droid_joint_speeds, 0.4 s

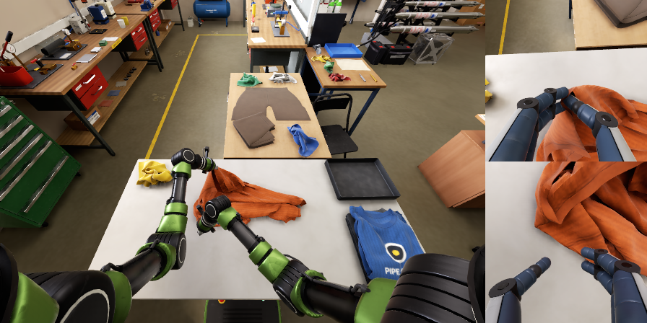R joints -44 10 83 30 -80 89, 413 146 76, 25 0 -97, 62 -77 16, 45, tips 0 -32 145, 12 30 147, -12 30 147. L joints 2 19 79 41 -80 68, 689 172 161, 50 0 -87, -12 -99 -7, 0, tips 0 4 145, 12 -5 147, -12 -4 146. Torso joints 748. Base. Head 0 52. Camera 110 1 947, 62 0 -79, 0 -100 0

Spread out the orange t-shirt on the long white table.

[0.04, 0.33, -0.64, 0.06, -0.09, -0.34, 0.64, 0.000, 0.000, 0.000, 0.000, 0.000, 0.000, 0.000, 0.000, 0.000, 0.00, 0.00, 0.00, 0.00, 0.00, 0.00, 1.00, 0.000, 0.000, 0.000, 0.000, 0.000, 0.000, 0.000, 0.000, 0.000, 0.000, 0.000, 0.000, 0.000, 0.00, 0.00]
